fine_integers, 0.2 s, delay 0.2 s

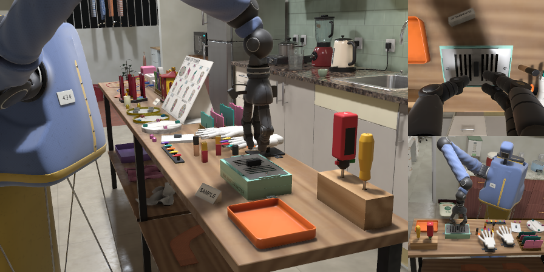R 760 -90 968, 0 0 -100, -50 87 0, 26, tips 0 -25 177, 15 23 178, -15 23 178. Base. Camera 950 -1260 1300, -27 93 -25, 96 27 -4
76005,-8987,96797,-8110,30343,-69,2599,0,-2518,17695,1517,2330,17804,-1517,2332,17792,0,0,0

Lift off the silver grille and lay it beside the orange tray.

75134,-9550,95213,-8077,30353,-55,2627,0,-2548,17703,1517,2315,17817,-1517,2369,17803,0,5,2
